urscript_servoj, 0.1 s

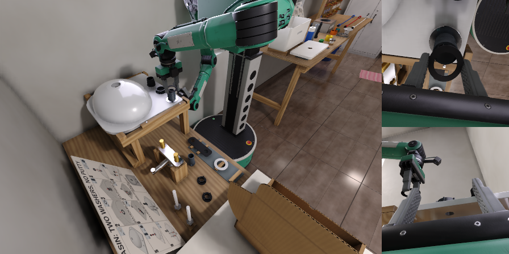R joints -17 -1 -22 79 1 92 -20, 358 -91 183, 43 2 90, 4 -100 1, 80. L joints 99 23 -109 110 93 -72 -5, 495 41 295, -1 0 -100, -100 0 1, 49. Torso joints 704. Base. Camera 879 667 751, -43 -56 -70, -76 65 -5
servoj([-0.2922, -0.0207, -0.3885, 1.3800, 0.0186, 1.6016, -0.3511]) # right
rq_move(70) # right
servoj([1.7279, 0.4063, -1.9096, 1.9199, 1.6184, -1.2635, -0.0946]) # left
rq_move(142) # left
set_torso([0.704])
set_base([0.000, 0.000, 0.0000])

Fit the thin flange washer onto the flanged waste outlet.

servoj([1.7163, 0.3923, -1.9119, 1.9065, 1.6098, -1.2585, -0.0899]) # left
rq_move(144) # left
set_base([0.000, 0.000, -0.0003])
